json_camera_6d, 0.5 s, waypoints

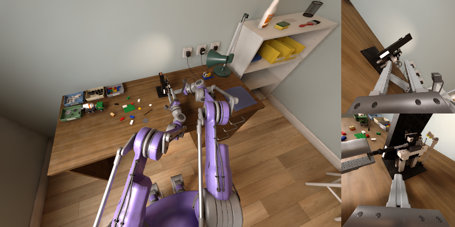R 18 -169 1003, -81 10 57, 28 -80 53, 0. L -1 -157 912, -24 -83 50, 44 -55 -71, 35. Camera 762, 0 -55 -83
{"right": {"position": [0.018, -0.169, 1.003], "rotation": [-0.511, -0.596, -0.619, 0.281, -0.797, 0.535], "gripper": 0.000}, "left": {"position": [-0.001, -0.157, 0.912], "rotation": [-0.867, -0.047, -0.496, 0.436, -0.554, -0.709], "gripper": 0.035}}

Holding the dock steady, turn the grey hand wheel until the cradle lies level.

{"right": {"position": [0.017, -0.168, 1.008], "rotation": [-0.521, -0.594, -0.613, 0.281, -0.798, 0.534], "gripper": 0.000}, "left": {"position": [-0.002, -0.158, 0.913], "rotation": [-0.867, -0.049, -0.496, 0.436, -0.556, -0.708], "gripper": 0.000}}
